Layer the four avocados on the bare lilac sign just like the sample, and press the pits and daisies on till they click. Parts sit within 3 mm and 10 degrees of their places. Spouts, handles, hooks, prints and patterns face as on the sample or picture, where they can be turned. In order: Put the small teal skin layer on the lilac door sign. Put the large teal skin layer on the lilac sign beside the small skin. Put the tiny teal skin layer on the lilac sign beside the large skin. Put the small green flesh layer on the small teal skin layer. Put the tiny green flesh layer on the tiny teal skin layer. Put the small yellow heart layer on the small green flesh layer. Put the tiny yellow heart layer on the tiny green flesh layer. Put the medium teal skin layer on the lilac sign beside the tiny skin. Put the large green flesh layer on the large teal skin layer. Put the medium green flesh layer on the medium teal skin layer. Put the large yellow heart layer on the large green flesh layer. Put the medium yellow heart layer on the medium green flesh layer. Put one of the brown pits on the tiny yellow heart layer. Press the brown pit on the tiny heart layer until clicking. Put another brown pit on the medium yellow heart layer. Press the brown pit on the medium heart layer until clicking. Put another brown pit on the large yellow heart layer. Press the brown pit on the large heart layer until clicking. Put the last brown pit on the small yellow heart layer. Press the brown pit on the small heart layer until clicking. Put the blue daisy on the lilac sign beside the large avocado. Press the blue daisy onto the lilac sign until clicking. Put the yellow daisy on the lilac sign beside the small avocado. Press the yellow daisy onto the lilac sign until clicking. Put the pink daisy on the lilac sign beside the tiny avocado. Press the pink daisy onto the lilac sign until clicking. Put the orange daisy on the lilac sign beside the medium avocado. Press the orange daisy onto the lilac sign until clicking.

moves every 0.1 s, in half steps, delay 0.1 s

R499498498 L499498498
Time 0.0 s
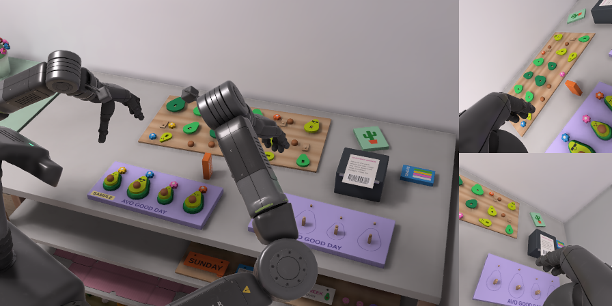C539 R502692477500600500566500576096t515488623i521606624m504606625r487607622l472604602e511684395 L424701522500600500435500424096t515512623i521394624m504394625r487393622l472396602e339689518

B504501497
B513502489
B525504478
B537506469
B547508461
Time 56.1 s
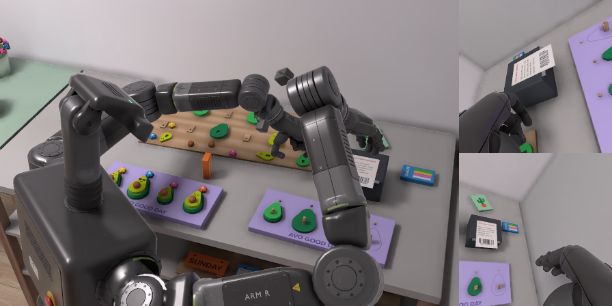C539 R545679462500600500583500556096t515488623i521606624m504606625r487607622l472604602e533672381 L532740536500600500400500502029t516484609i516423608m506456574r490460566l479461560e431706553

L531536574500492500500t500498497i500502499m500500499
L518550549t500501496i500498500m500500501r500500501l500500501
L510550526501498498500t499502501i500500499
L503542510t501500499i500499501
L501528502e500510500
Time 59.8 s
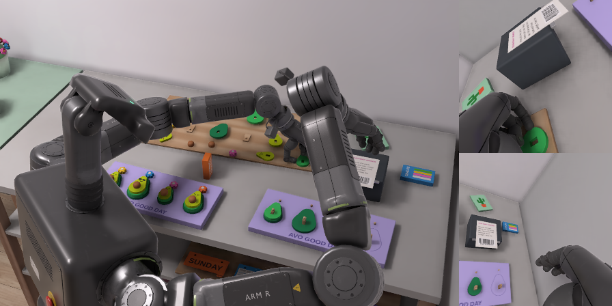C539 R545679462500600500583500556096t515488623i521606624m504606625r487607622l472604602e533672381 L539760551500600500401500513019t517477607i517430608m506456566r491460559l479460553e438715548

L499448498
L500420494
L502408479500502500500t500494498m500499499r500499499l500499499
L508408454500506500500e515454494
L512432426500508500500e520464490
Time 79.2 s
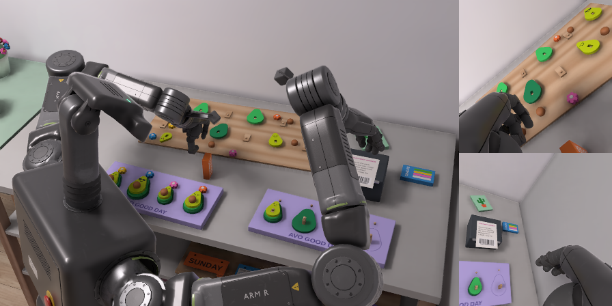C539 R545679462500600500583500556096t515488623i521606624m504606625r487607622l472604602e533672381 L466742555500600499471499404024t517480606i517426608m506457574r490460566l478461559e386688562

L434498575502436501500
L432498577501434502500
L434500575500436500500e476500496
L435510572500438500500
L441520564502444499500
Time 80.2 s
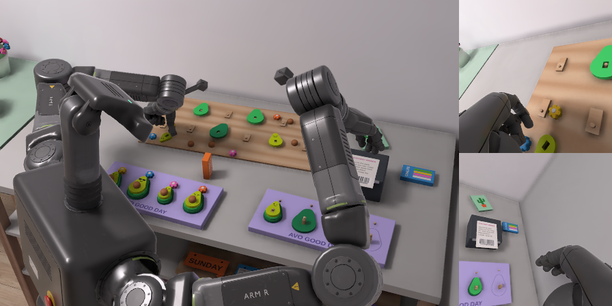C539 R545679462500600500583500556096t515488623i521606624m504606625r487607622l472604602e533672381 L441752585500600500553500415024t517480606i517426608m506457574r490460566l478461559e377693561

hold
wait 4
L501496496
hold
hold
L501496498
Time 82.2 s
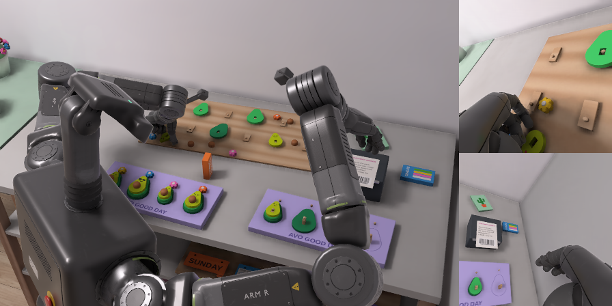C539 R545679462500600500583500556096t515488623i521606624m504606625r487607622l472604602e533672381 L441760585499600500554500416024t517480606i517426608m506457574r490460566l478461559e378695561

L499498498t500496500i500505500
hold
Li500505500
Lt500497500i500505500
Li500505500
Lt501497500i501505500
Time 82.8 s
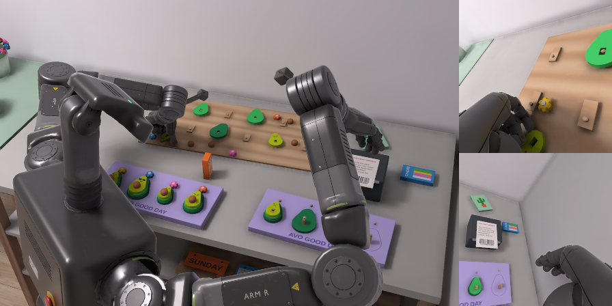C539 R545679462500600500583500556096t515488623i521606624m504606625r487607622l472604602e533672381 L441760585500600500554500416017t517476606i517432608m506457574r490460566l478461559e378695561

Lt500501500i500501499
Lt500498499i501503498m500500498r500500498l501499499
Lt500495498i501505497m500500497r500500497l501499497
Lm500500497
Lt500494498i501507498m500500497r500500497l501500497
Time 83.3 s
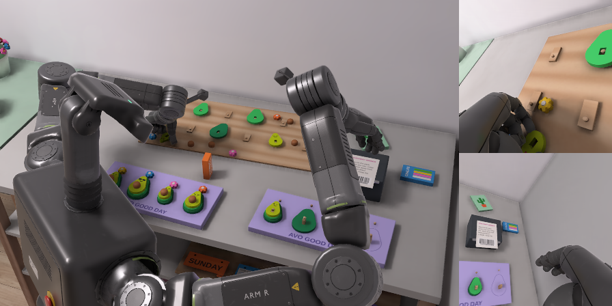C539 R545679462500600500583500556096t515488623i521606624m504606625r487607622l472604602e533672381 L441760585500600500554500416015t517475606i518434607m506457572r490460564l479460558e378695561

Lm500500497r500500497
Lm500500497l500500498
Lm500500497r500500497l500500498
hold
Lm500500497r500499497l500499498
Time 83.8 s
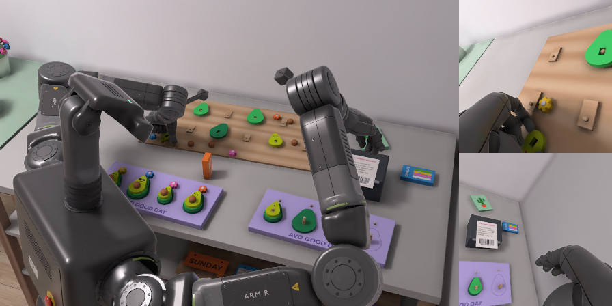C539 R545679462500600500583500556096t515488623i521606624m504606625r487607622l472604602e533672381 L441760585500600500554500416014t517474607i517433608m506457567r491460560l479460554e378695561

hold
hold
Lm500499498r499499499l500499498
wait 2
L498482499m500499499r500499499
L499460498
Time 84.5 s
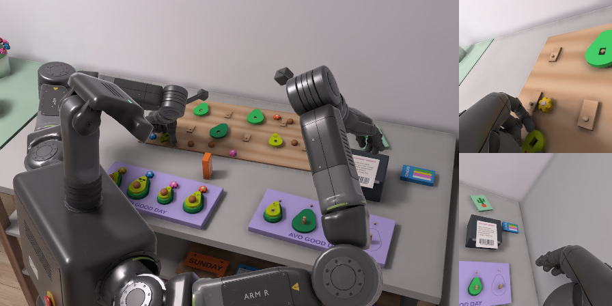C539 R545679462500600500583500556096t515488623i521606624m504606625r487607622l472604602e533672381 L441760585499600500554500416015t517474607i517433608m506456563r490458557l478458551e378695561

L508430492502506499500e498478499
L519412480502514499500e504472499
L542418457500530500500e513474501
L564440438500546500500e524478504
L579468426500560500500e535480505
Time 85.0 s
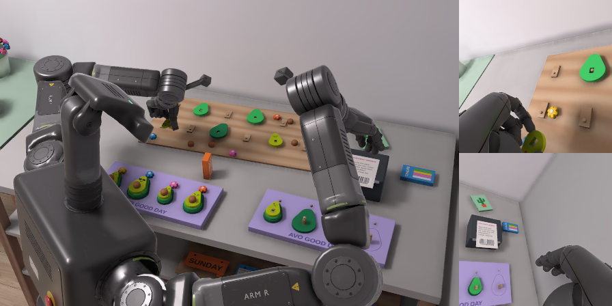C539 R545679462500600500583500556096t515488623i521606624m504606625r487607622l472604602e533672381 L447743580500600500541500409015t517474607i517433608m506455562r490458556l478458551e378691561

L584488420500564500500
L585496420498564501500
L585498418498564501500
L585498418499564498500e552490502
L585496420499564498500e554486499
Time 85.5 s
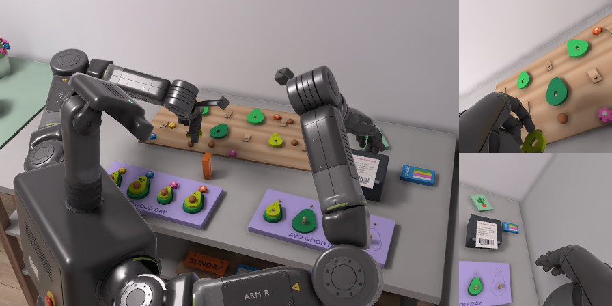C539 R545679462500600500583500556096t515488623i521606624m504606625r487607622l472604602e533672381 L468741560499600500487500401015t517474607i517433608m506455562r490458556l478458551e389687562

L584498420499564498500e555486497
L584498420499564498500
L585498420499566498500
L586496422500564500500
L585498420500564500500e565492488
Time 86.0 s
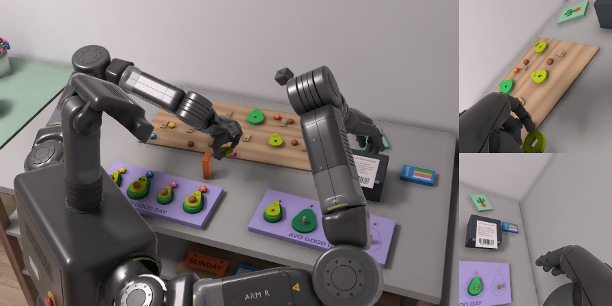C539 R545679462500600500583500556096t515488623i521606624m504606625r487607622l472604602e533672381 L489741540500600500436500423015t517474607i517433608m506455562r490458556l478458551e403685561

L585498420499564498500
L585498420498564499500
L584498420498564499500
L586498422498566499500e570504476
L584498422499564498500e571502472
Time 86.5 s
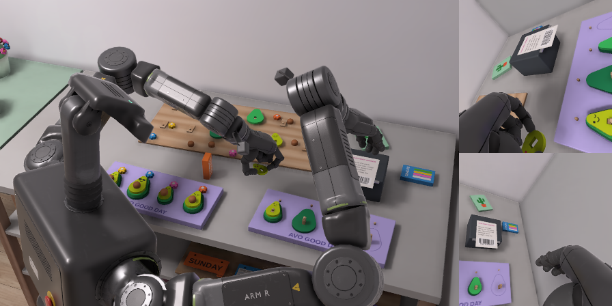C539 R545679462500600500583500556096t515488623i521606624m504606625r487607622l472604602e533672381 L511741519499600500405499470015t517474607i517433608m506455562r490458556l478458551e421685557

L586498422499564498500
L586498422499564498500
L586498422498564499500
L584498422498564499500
L581496425499562498500
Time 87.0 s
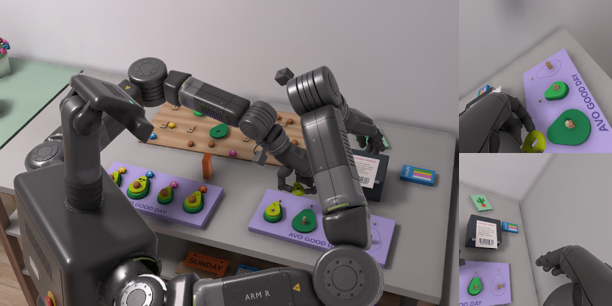C539 R545679462500600500583500556096t515488623i521606624m504606625r487607622l472604602e533672381 L533741499499600500403499526015t517474607i517433608m506455562r490458556l478458551e440687548

L574498431499556498500
L564498440499548498500e573528427
L551498452499540498500e558522434
L534496467499530498500e543514446
L521498479499520498500
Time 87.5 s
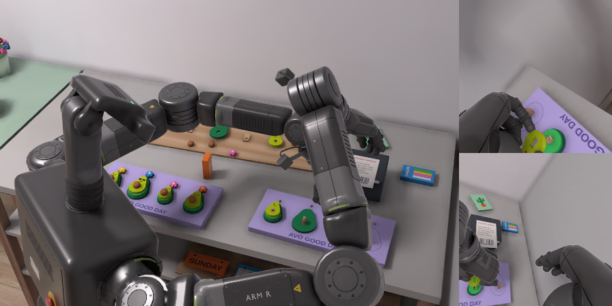C539 R546679461500600500583500556096t515488623i521606624m504606625r487607622l472604602e533672381 L549741483499600500423500564015t517474607i517433608m506455562r490458556l478458551e459695530

L510496491
L501498496
hold
hold
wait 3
L495498504
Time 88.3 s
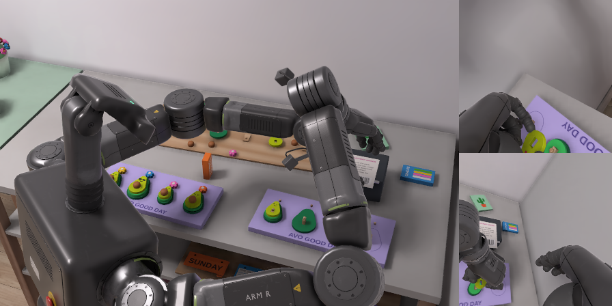C539 R545679461500600500583500556096t515488623i521606624m504606625r487607622l472604602e533672381 L552741481500600500427500568015t517474607i517433608m506455562r490458556l478458551e463696525

hold
hold
hold
L498512501
L498526501
L496536501
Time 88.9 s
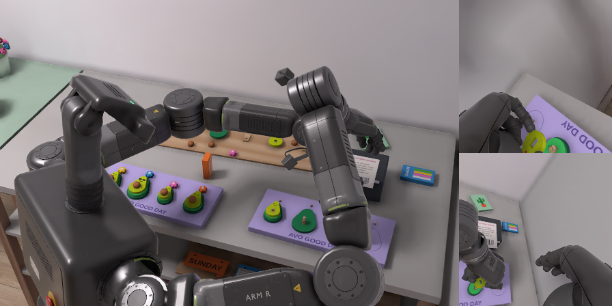C539 R545679461500600500583500556096t515488623i521606624m504606625r487607622l472604602e533672381 L552742482500600500427500568015t517474607i517433608m506455562r490458556l478458551e462697526

L498532501
L498528501
L498520499
L496514499
L496510501
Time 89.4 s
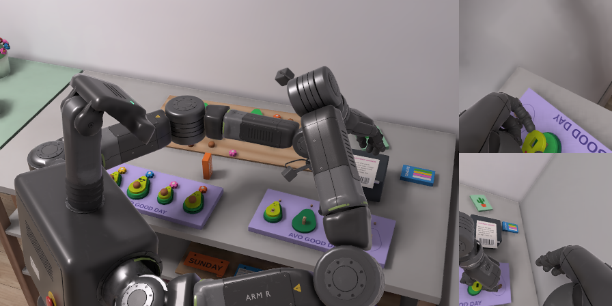C539 R545679461500600500583500556096t515488623i521606624m504606625r487607622l472604602e533672381 L552750482500600500427500568015t517474607i517433608m506455562r490458556l478458551e462701526

L497508503
L498508501
L498510501
L498510499t500496498i501506498r500499500
Lt500499499i500502499
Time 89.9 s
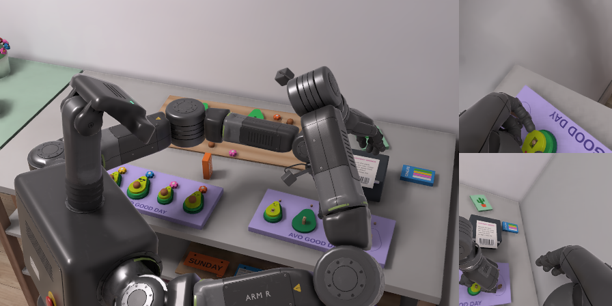C539 R545679461500600500583500556096t515488623i521606624m504606625r487607622l472604602e533672381 L552753482500600500427500568015t517474607i517433608m506455562r490458556l478458551e462703526

Lt500501500i500499500r500501500
L496498501t500502500r500501500
Lt500503500i500498500
Lt500503500i500497500
Lt499503500i499496500
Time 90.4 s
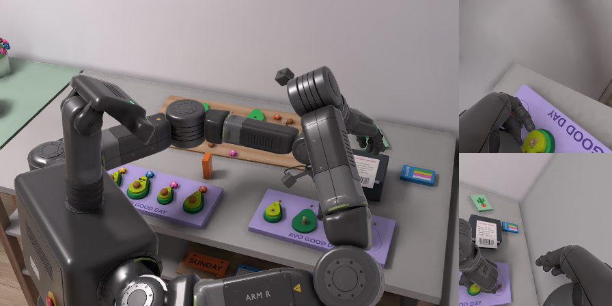C539 R545679461500600500583500556096t515488623i521606624m504606625r487607622l472604602e533672381 L552754482500600500427500568018t517476607i517432608m506455562r490458556l478458551e462704526

Lt499501500m500501503r500501502l500501501
Lm500501506r500503503l500502505
Lr500501506l500501504
Lm500500506l500501503
Lm500500506r500500503l501501504
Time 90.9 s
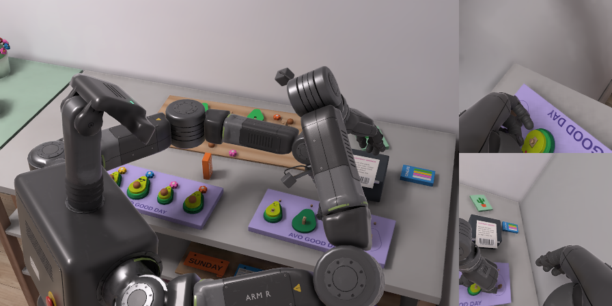C539 R545679461500600500583500556096t515488623i521606624m504606625r487607622l472604602e533672381 L551754482500600500427500568022t516478607i517428608m506456568r490461560l478460554e462704526

Lr500500502l501501504
Lr500500502l501500504
L498490501m500500501r500500502l500500502
L498478501r500500502
L498466499r500500502
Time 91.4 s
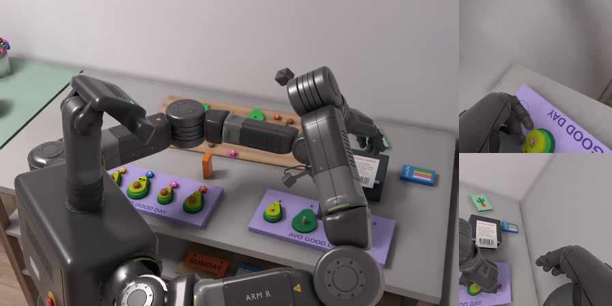C539 R545679461500600500583500556096t515488623i521606624m504606625r487607622l472604602e533672381 L552754482500600500427500568022t516478607i516428608m506456574r490460564l479461559e462704526

L498460499e501474498
L496460501
L496468501
L496482501
hold
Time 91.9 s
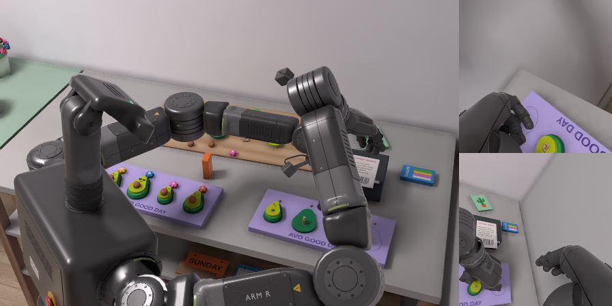C539 R545679461500600500583500556096t515488623i521606624m504606625r487607622l472604602e533672381 L551745482500600500427500568021t516478607i516428608m506456574r490460566l479461560e462699526

L498496501
hold
hold
B500500496
B500500484
B500500467
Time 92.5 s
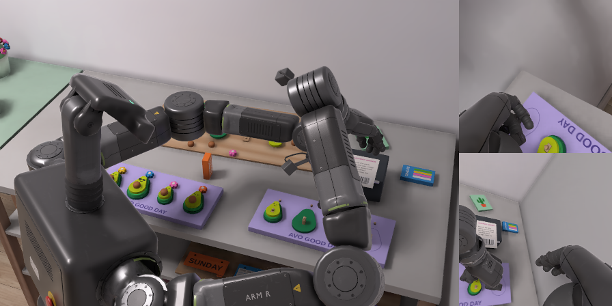C539 R546679461500600500583500555096t515488623i521606624m504606625r487607622l472604602e533672381 L552745481500600500427500568021t516478607i516428608m506456574r490460566l479461560e463698526

B500500451
B500500439
B500500433
B500501430
B501501434
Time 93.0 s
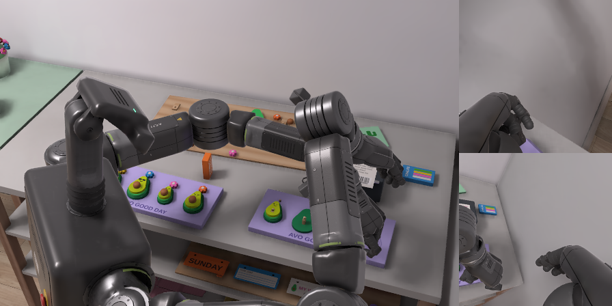C539 R550679437500600500592500539096t515488623i521606624m504606625r487607622l472604602e523672360 L559745456500600500441500580021t516478607i516428608m506456574r490460566l479461560e480698515

B501500441
B500500453
B500500468
B500500485
hold
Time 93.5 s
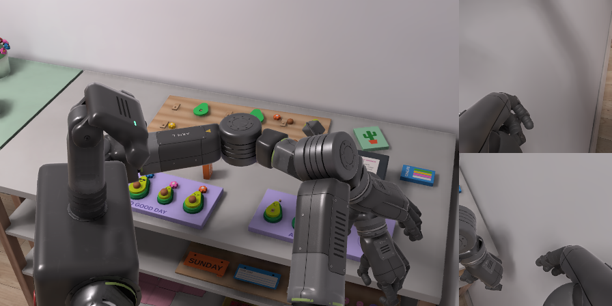C539 R549679410500600500598500521096t515488623i521606624m504606625r487607622l472604602e508672340 L562745427500600500457500590021t516478607i516428608m506456574r490460566l479461560e495698501

hold
hold
hold
hold
Li500499501m500500501
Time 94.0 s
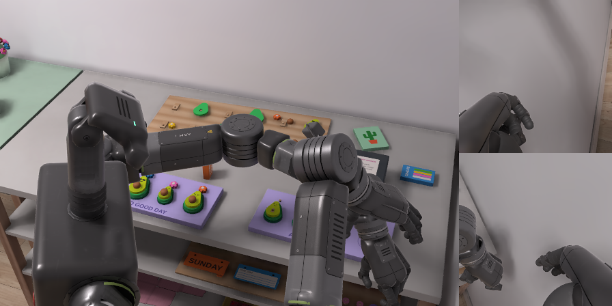C539 R549679410500600500598500521096t515488623i521606624m504606625r487607622l472604602e507672340 L562745426500600500458500591021t516478607i516428608m506456574r490460566l479461560e496698500

Lt501504507i500493509m499500509
Lt501515516i501481516m499490532
Lt502526516i503473514m499460547
Lt498528509i505479507m501447540
Lt498519501i505490501m501451519
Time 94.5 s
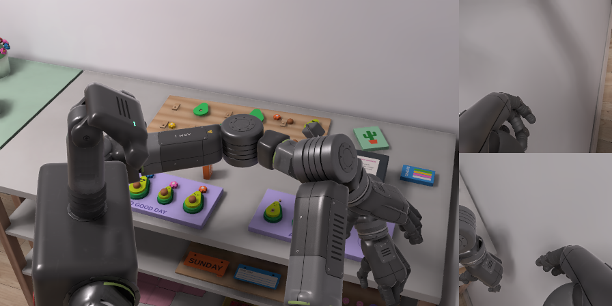C539 R549679410500600500598500521096t515488623i521606624m504606625r487607622l472604602e507672340 L562745426500600500458500591051t518493622i517407624m505446607r490460566l479461560e496698500

Lt498509499i505495499m501472503
Li503497499m501487499
hold
hold
L493484512m500499500
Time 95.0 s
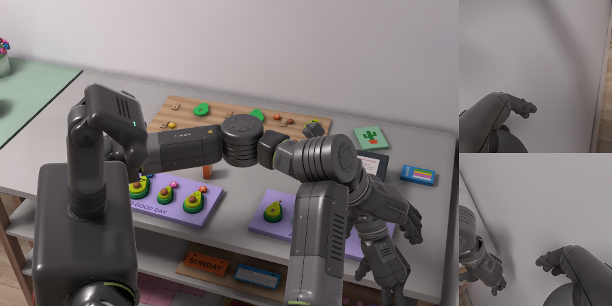C539 R549679410500600500598500521096t515488623i521606624m504606625r487607622l472604602e507672340 L562745426500600500458500591096t515512623i524396625m507394626r490460566l479461560e496698500

L484474525500498500500
L471470552500494500500
L457480576500490500500t500498501i500502501m500503500
L448488596500488500500t500492501i500508500m500509499e459488605
L444494603500488500500t500488501i500511500m500512500e449490606
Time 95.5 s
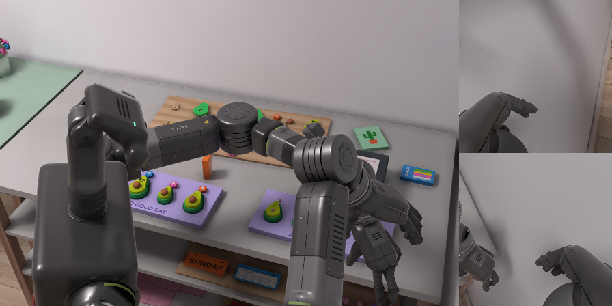C539 R549679410500600500598500521096t515488623i521606624m504606625r487607622l472604602e507672340 L558740435500600500454500589096t515512623i524397625m507394626r490460566l479461560e493696512

L444496603500490500500t500487501i500510500m500512500e443494599
L445498601501490502500i500510499m500513500e437498593
L443500601501488502500i500505500m500511500e433502585
L444498603501488502500t499497498i500504500m500505500e427502581
L444498603500488500500t499496499e422502576
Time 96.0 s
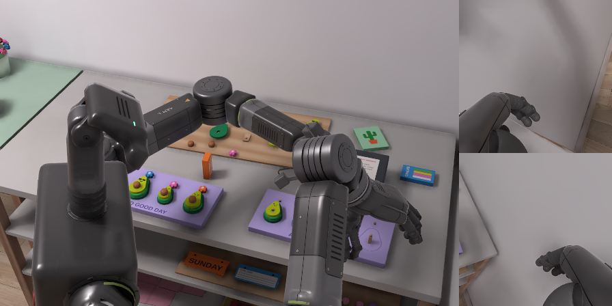C539 R549679410500600500598500521096t515488623i521606624m504606625r487607622l472604602e507672340 L544740461501600500445500584068t516496625i524413625m507413625r490460566l479461560e478694538

L445498601500490500500t500498500i500505500m500502500r500500499l500500499e420504568
L445496601501490502500t500499500i500502500r499500500l501500500e417504561
L445498601501488502500t500499500i500499500m500501500e412506556
L445498601501488502500t500494500i500501500m500502500r500499500e406506551
L443498601500488500500t500499500i500501500m499500500e406506543
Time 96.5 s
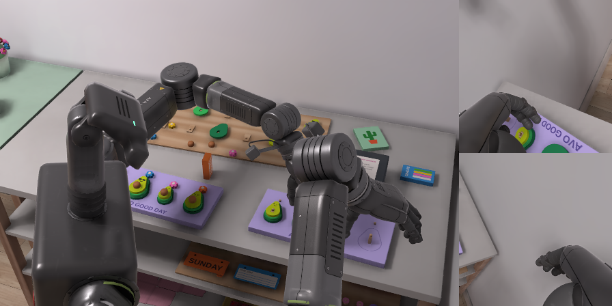C539 R549679410500600500598500521096t515488623i521606624m504606625r487607622l472604602e507672340 L531740487501600500437500578062t515493625i524416625m507416625r490460566l479461559e456695555

L445498601501490502500t500498500m500501500e405506537
L445500601501490502500m500499500e408506528
L445498601501488502500
L443496601500488500500
L445498601500488500500r500501500
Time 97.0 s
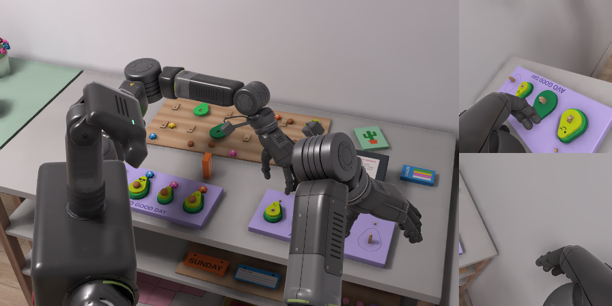C539 R549679410500600500598500521096t515488623i521606624m504606625r487607622l472604602e507671339 L517740513500600500430500571058t515490624i523417625m506417625r490459566l479461559e432696565

L447498600500488500500
L445498601501488502500
L445498599501490502500
L445496599500490500500
L445496599502488499500
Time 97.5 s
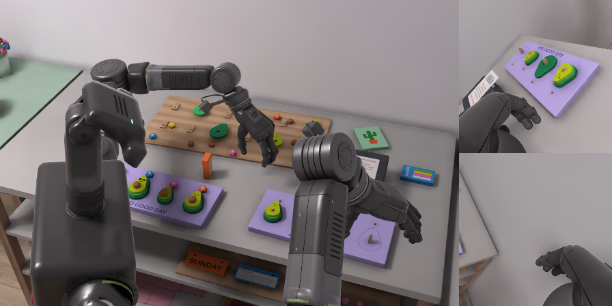C539 R549679410500600500598500521096t515488623i521606624m504606625r487607622l472604602e507672339 L504740539500600500423500564058t515490624i523417625m506416625r490460566l479461560e411698566

L445498601502488501500
L445498601501488502500e456504492
L445498601500488500500e463506494
L447498598500488500500e469504494
L449498593502490499500e478500496
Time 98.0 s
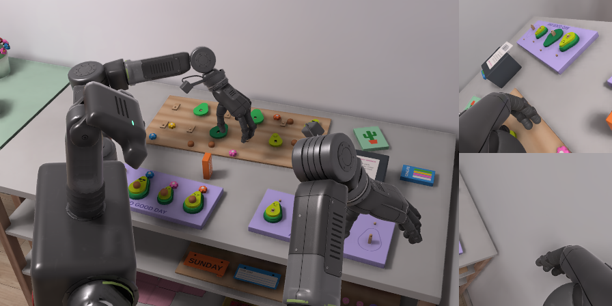C539 R549680410500600500598500520096t515488623i521606624m504606625r487607622l472604602e508672340 L490740565500600500417500555058t515490624i523417625m506416625r490460566l479461560e397698564

L451506584502490501500e485502498
L461518567501492502500
L472528547500494500500
L485532527
L493524510
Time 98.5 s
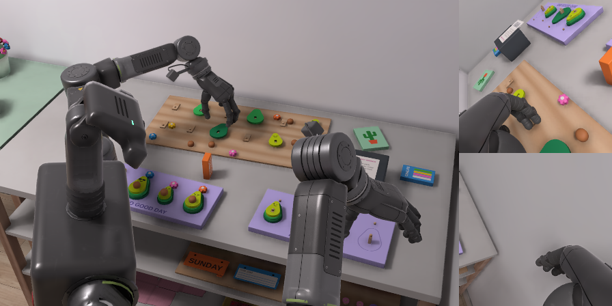C539 R549679410500600500598500521096t515488623i521606624m504606625r487607622l472604602e508672340 L480744585500600499413500549058t515490624i523417625m506416625r490460566l479461560e393698563

L498512501
hold
hold
L499498498
hold
L499504498
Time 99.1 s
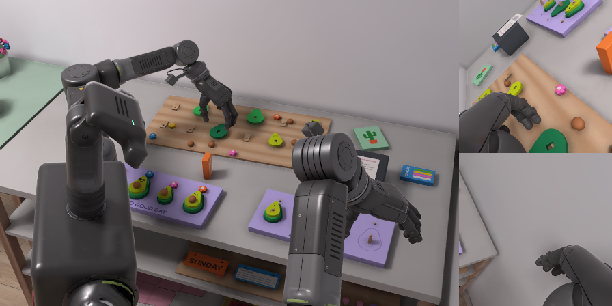C539 R549679410500600500598500520096t515488623i521606624m504606625r487607622l472604602e508672340 L479747587500600500412500548058t515490624i523417625m506416625r490460566l479461560e393698563

L499516498500498500500
L499524496
L499524496
L499520498
L498518499
